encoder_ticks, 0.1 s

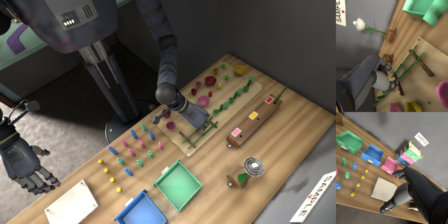R joints 43 82 -63 133 -142 59 -117, 430 -310 214, 0 0 -100, 100 0 0, 96, tips 15 -12 123, 21 106 124, 4 106 125, -13 107 122, -28 104 102. L joints 14 14 -34 96 -24 -87 31, 513 218 58, -7 47 -88, -99 -14 0, 11, tips 15 -28 125, 15 -66 125, 7 -44 74, -10 -40 66, -22 -39 59. Torso joints 820. Base. Camera 772 -32 742, -48 21 -85, 54 84 -10
2537,2980,1326,3559,438,2717,721,96,15,-12,123,21,106,124,4,106,125,-13,107,122,-28,104,102,2206,2208,1664,3140,1774,1063,2397,11,15,-28,125,15,-66,125,7,-44,74,-10,-40,66,-22,-39,59,820,0,0,2048

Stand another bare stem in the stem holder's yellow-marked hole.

2537,2980,1326,3559,438,2717,721,96,15,-12,123,21,106,124,4,106,125,-13,107,122,-28,104,102,2201,2203,1660,3106,1764,1093,2416,12,15,-28,125,15,-66,126,6,-44,74,-10,-41,65,-21,-39,59,820,0,0,2048
